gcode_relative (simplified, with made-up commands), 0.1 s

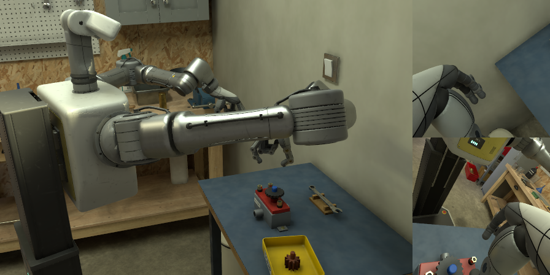R 496 -226 181, -1 3 -100, -60 80 4, 34, tips 14 16 126, 16 86 127, 7 47 79, -11 44 70. L 605 128 181, 0 0 -100, -95 31 0, 67, tips 12 -9 134, 26 -92 136, 7 -92 136, -11 -44 71. Base. Camera -232 -1016 692, 50 78 -37, 83 -55 -4

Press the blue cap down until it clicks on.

T1 G91 G1 X0.5 Y4.5 Z8.6 A-0.2 B-0.4 C0.0 S37.7
T2 G91 G1 X0.0 Y0.0 Z0.0 A0.0 B0.0 C0.0 S67.1
